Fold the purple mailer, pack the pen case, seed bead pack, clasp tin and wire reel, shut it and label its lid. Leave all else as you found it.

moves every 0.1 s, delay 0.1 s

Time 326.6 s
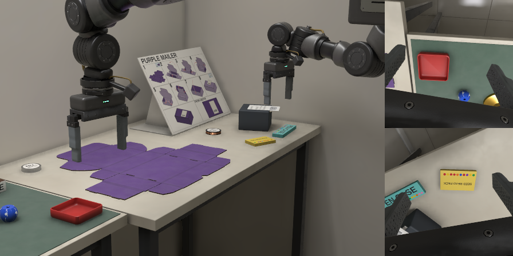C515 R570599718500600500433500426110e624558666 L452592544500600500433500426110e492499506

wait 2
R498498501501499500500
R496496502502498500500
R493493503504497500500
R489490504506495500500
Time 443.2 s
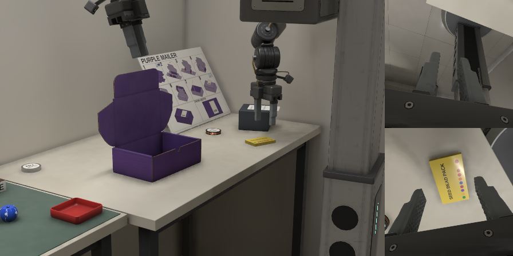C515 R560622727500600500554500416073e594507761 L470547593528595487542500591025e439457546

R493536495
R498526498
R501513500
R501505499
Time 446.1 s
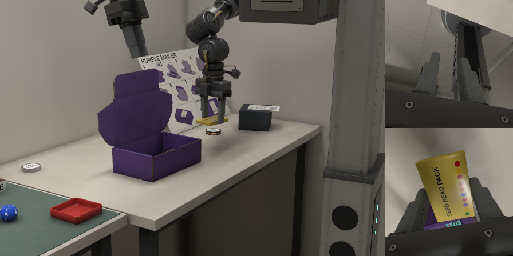C515 R512609685500600500573500432054e530516738 L470547593528595487542500591025e439457546

R457498462500493500500
R458503462500493500500
R458506461500493500500
R461506463500494501500
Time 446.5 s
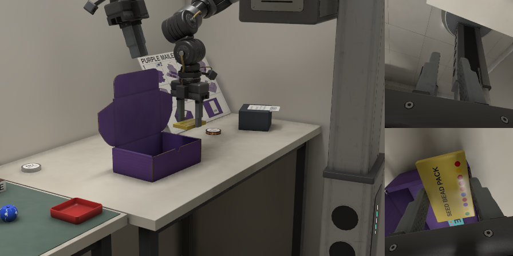C515 R494609670501600500579499439054e515516721 L470547593528595487542500591025e439457546

R475504476
R490502491
R499500500
hold
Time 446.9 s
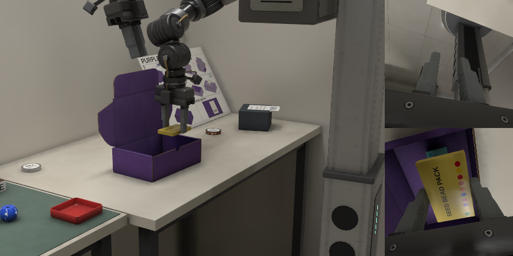C515 R488610663500600500581500441054e510517714 L470547592528595487542500591025e439457546

hold
hold
hold
R499500500
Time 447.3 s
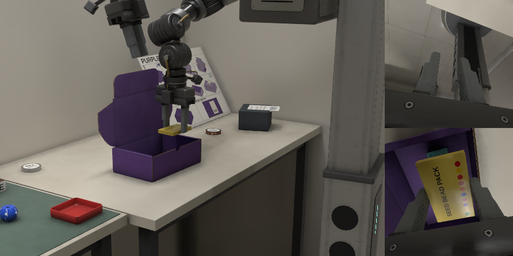C515 R488610664500600500581500441054e510517714 L470547593528595487542500591025e439457546

hold
hold
hold
hold
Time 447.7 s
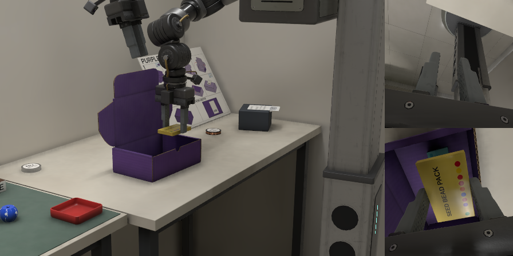C515 R488610664500600500581500441054e510517714 L470547593528595487542500591025e439457546

hold
R495516504
R490534508e503514492
R492543506
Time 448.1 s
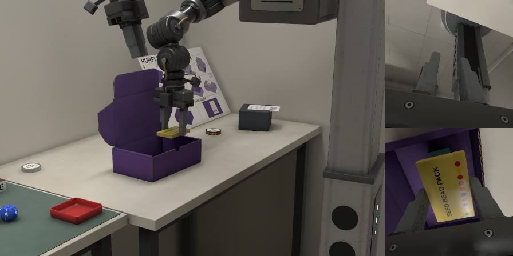C515 R486617665500600500581500441054e511520713 L470547593528595487542500591025e439457546

R496541503
R500534500
R501524499
R500512499
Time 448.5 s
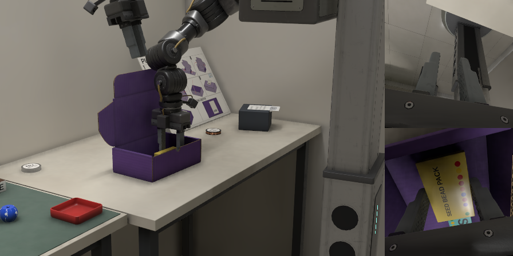C515 R485631666500600500581500441054e513528708 L470547593528595487542500591025e439457546

R500504500
hold
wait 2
R500500500500500500510 L500500500500500500540
L500500500500500500540
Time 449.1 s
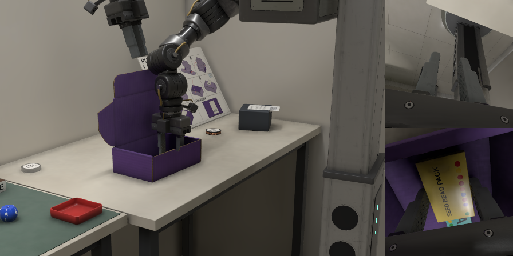C515 R485632666500600500581500441054e514528708 L470547593528595487542500591025e439457546

L500500500500500500540
L500500500500500500540
L501500500500500500534
hold
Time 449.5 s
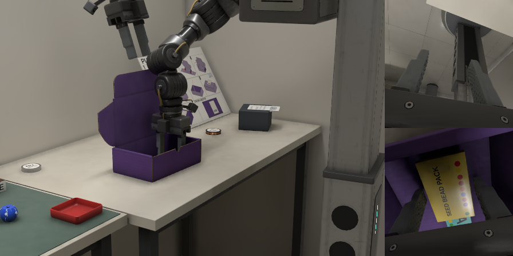C515 R485632666500600500581500441064e514528708 L470547593528595487542500591060e439457546

hold
L500499500
R501496500
R500477500
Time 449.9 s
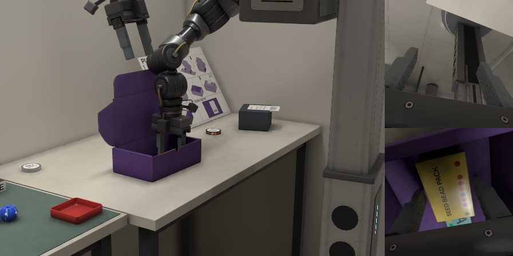C515 R485632666500600500581500441064e514528708 L470547593528595487542500591080e439457546

R500456501 L500500500
R502445502500498500500e491467518
R505446503500494499500e491465517
R509455506500482499500
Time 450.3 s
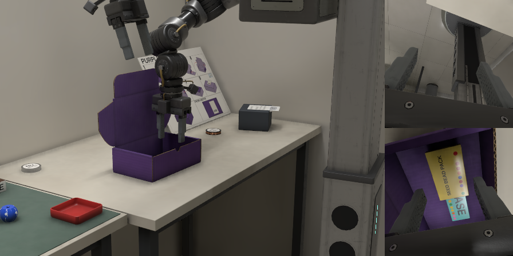C515 R486612666499600500583501444064e511517715 L470547593528595487542500591080e439457546

R512465509500469499500
R515470512500461500500
R516470513500459500500e499466517
R518470514500459499500e497458515
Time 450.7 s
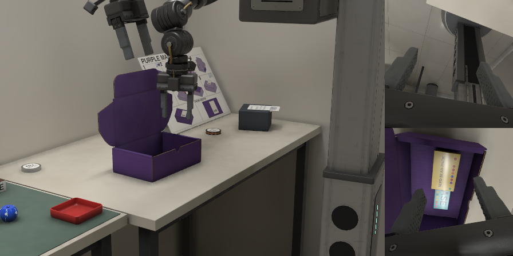C515 R491599671499600500599501490064e511505722 L470547593528595487542500591080e439457546

R518469515500459499500e500459515
R519468514500459499500
R519468514500459500500
R518469514500459500500
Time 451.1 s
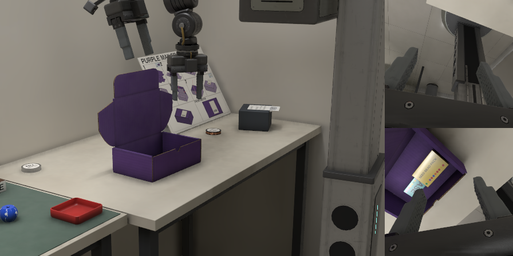C515 R498588676500600500592500540064e511493727 L470547593528595487542500591080e439457546

R517470514500459500500
R517470513500459499500
R516471512501462499500
R510482508501476500500
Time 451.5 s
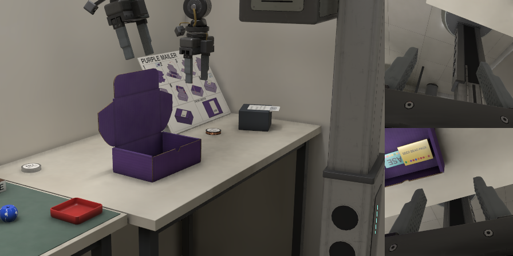C515 R505575682500600500555500583064e516482734 L470547593528595487542500591080e439457546

R504493503500490500500
hold
hold
hold
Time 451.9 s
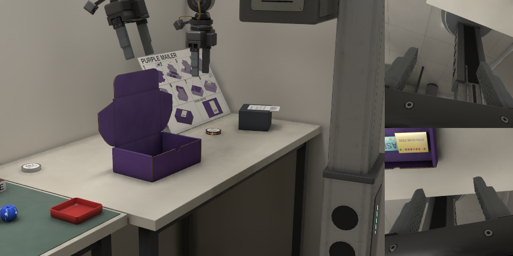C515 R506572683500600500542500591064e518478737 L470547593528595487542500591080e439457546

B501500497
B503500489
B507500476
R500501502 B511500463
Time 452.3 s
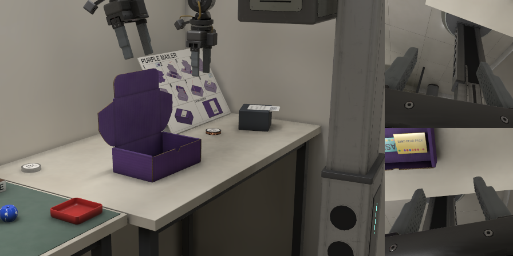C515 R508572685500600500545500589064e521478739 L468547596528595486545500589080e436457551

B514499452
L499500504 B517499442
R501500502 B520499435
R502500501500501500500 B521499431
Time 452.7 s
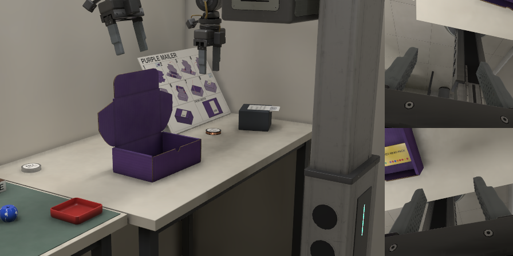C515 R516572700500600500559500580064e538478750 L462547619525595481560500580080e423457579

L501500500 B522498425
B522498424
B522498425
B521498429
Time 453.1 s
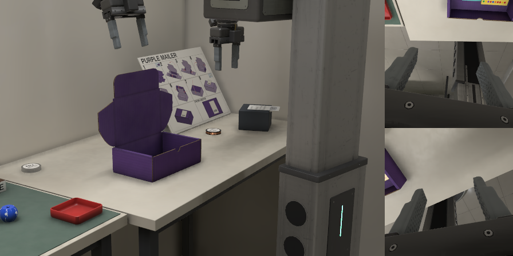C515 R532572715500600500577500564064e564478759 L460547649520595476577500564080e413457620

B520499435
R500499499 B518499443
B515499449
B512499458
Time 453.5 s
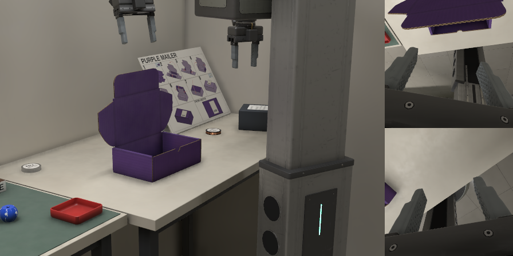C515 R544572725500600500586500550064e581478762 L463547672516595473586500551080e411457647

L500499498 B509499471
B505499484
R498499499500499500500 L499500497 B499500495
R498499498 B489500500
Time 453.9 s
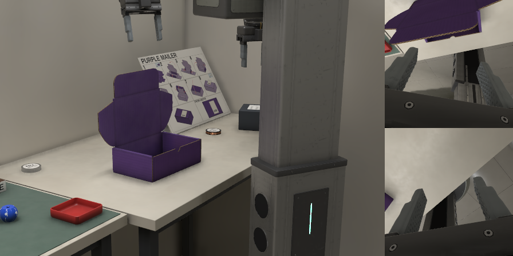C515 R551572729500600500590500544064e593478762 L466547681513595472590500544080e412457664

B476500500
B463500499
B452500498
B444500498
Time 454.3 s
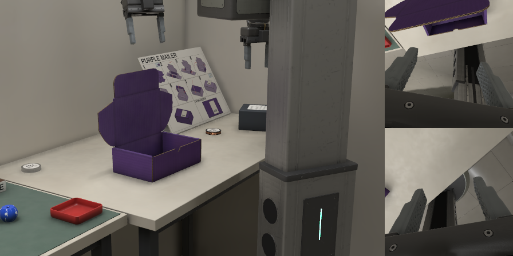C515 R556572715500600499589500545064e599478749 L471547667514595472590500544080e419457650

B441500498
B440500499
B444500499
B450500499
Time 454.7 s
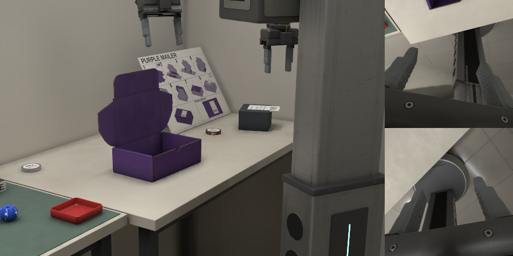C515 R569572691500600500590500544064e611478726 L484547643514595472590500544080e430457627

B460500500
B472500500
B485500500
B501500505
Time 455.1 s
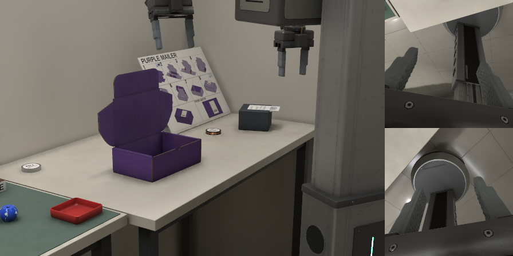C515 R575571678500600500590500544064e617478714 L490546631513595473590500544080e436457615

B518500517
B533501533
R495502504 L495502504 B544502545
B549502548
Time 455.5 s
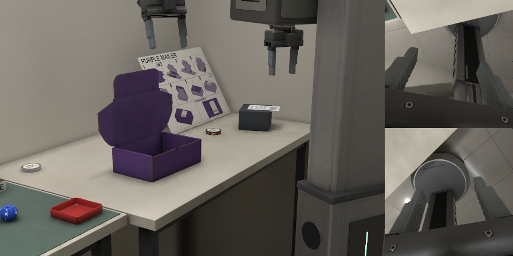C515 R564572688499600500587500550064e608478722 L483546635515595473587500549080e431457616

B547502544
B538502537
B524501524
B509500508
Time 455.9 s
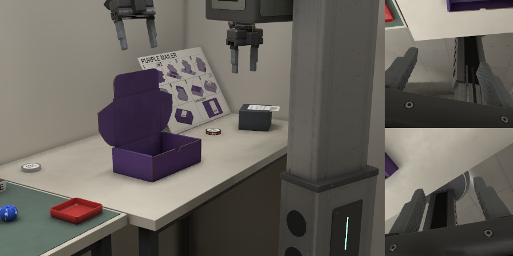C515 R537573703501600499579500561064e574478744 L463547640519595475580500560080e416457612

R507498496 L507497496
hold
hold
hold
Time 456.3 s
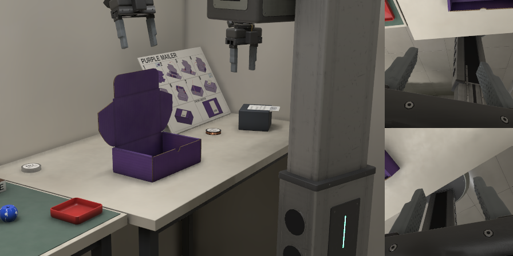C515 R540572701500600500580500561064e574478744 L466546638518595475580500560080e416457612

hold
hold
hold
hold
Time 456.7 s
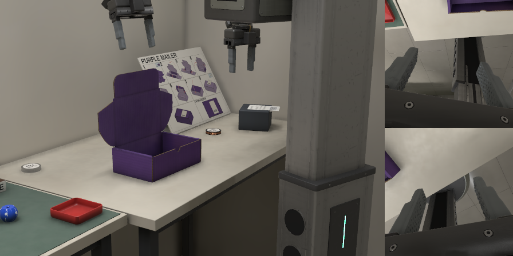C515 R539572702500600500580500561064e574478744 L464547640519595475580500560080e416457612

L493516499501487505500
L479531500501473509500
L464529500501465510500
L453514500502464510500
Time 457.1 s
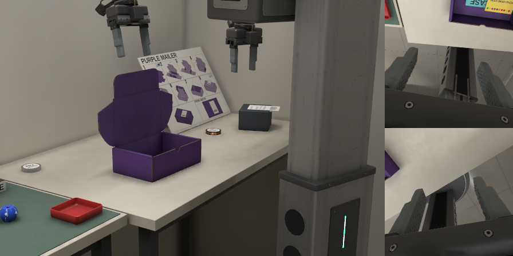C515 R539572702500600500580500561064e575478744 L458555639516597481558506581080e413464608

L447504499503464510500
L446500499503465510500e491498465
L446499499503466509500
L444499501503466508500
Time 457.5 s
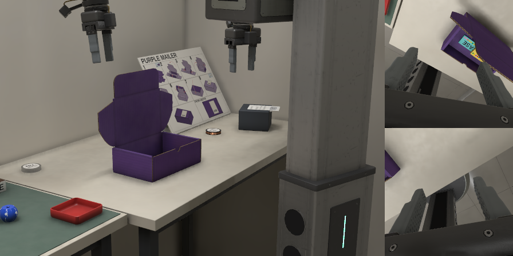C515 R539572702500600500580500561064e574478744 L436556639510599491511507599080e408464593

L442500501504466506500
L442500500505466505500
L443500499506466504500
L444500500506465504500
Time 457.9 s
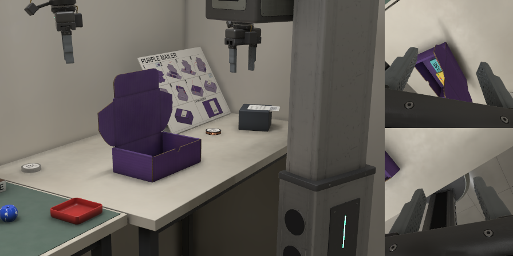C515 R539572702500600500580500561064e575478744 L415556639506600500469502595080e407466583

L449504500506464504500e498507483
L456512501506463504500e499508489
L469529501507464503500
L483545501508466501500
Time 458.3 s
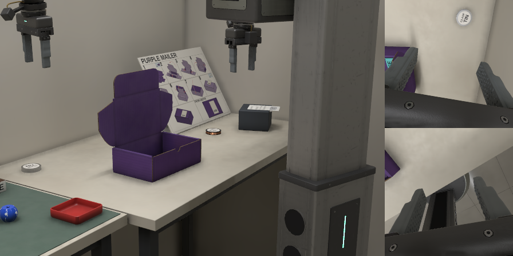C515 R539572702500600500580500561064e574478744 L394562638497599510422491562080e406471575

L494552501509467499500
L499554500509467498500
L502555501510467497500
L503557501511467496500e503536491
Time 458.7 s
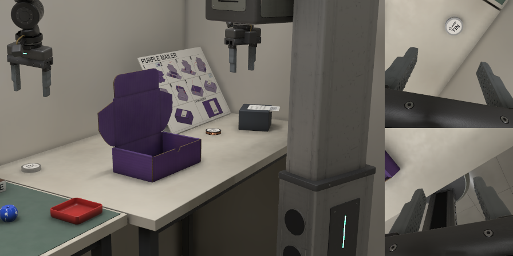C515 R539572702500600500580500561064e575478744 L392581638493598519404488525080e406481573

L502557502512467495500e504535494
L502558501512467495500e506538496
L503558501512467495500e507539500
L503554501511469496500e509539501
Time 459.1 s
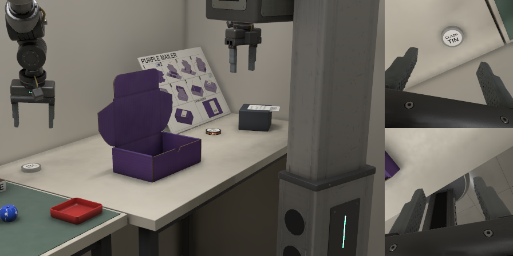C515 R539572702500600500580500561064e574478744 L392607638487594530404496471080e408500571

L503535501507480497500
L503514502
hold
hold
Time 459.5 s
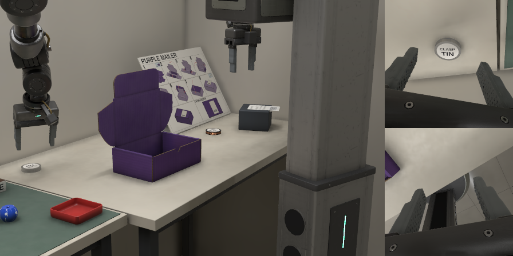C515 R539572702500600500580500561064e574478744 L392615638483593533411500455080e409507571

hold
L501501500500500500500
L500503502
L493515512
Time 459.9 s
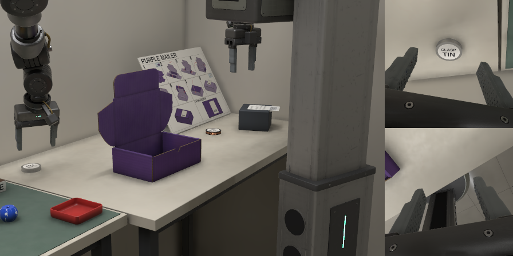C515 R539572702500600500580500561064e574478744 L392616639483593533411500455080e410507571

L485528523
L483536527501500501500
L485537524
L490532517
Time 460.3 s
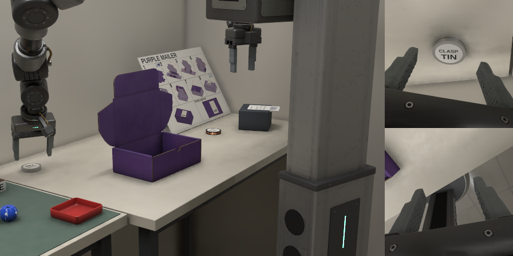C515 R539572702500600500580500561064e574478744 L387627647483593533411500455080e412515582

L494523511
L498512504
L499504501
hold
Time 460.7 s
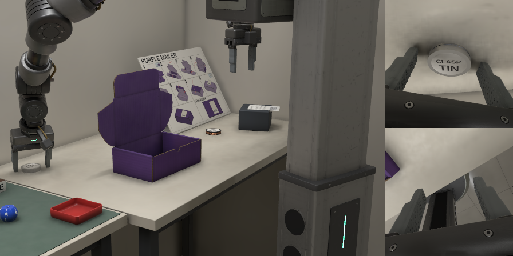C515 R539572702500600500580500561064e574478744 L385635651483593534411500455080e418524591

L500500500
hold
L500500499500500500472
hold
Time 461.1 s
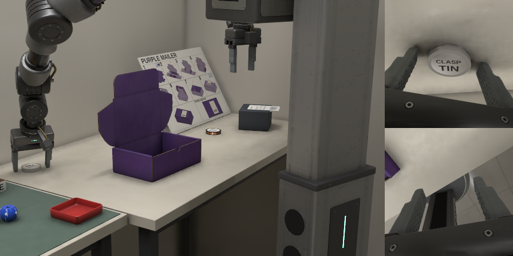C515 R539572702500600500580500561064e574478744 L385635651483593534411500455080e418524591

hold
hold
hold
hold
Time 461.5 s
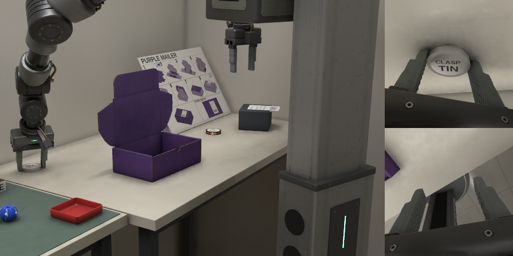C515 R539572702500600500580500561064e574478744 L385635651483592534411500455055e418524591

L502488499e493488496
L504467496
L512457488
L526465474
